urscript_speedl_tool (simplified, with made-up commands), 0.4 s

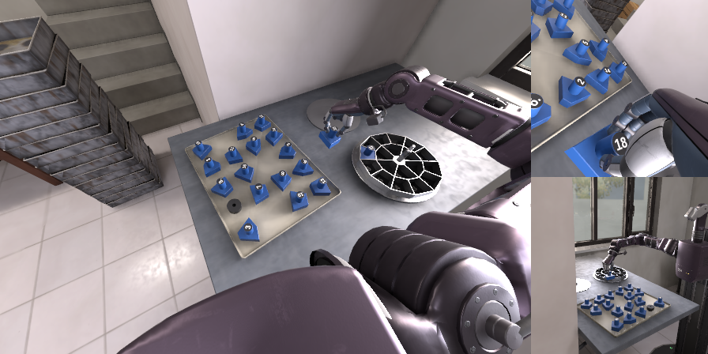R 208 382 412, 0 100 0, -74 0 67, 19, tips 13 23 104, 20 54 105, 5 54 105, -8 35 50, -18 34 45. Base. Head -20 57. Camera 511, 0 84 54, 100 0 0

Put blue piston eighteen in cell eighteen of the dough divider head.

speedl(in_tool([-0.135, -0.091, 0.000, 0.00, -0.01, 1.29]), a=5)
rq_move(242)
set_thumb([0.000, 0.000, 0.000])
set_index([0.000, 0.000, 0.000])
set_middle([0.000, 0.000, 0.000])
set_ring([0.000, 0.000, 0.000])
set_little([0.000, 0.000, 0.000])
set_base([0.000, 0.000, 0.000])
set_head([0.00, 0.00])
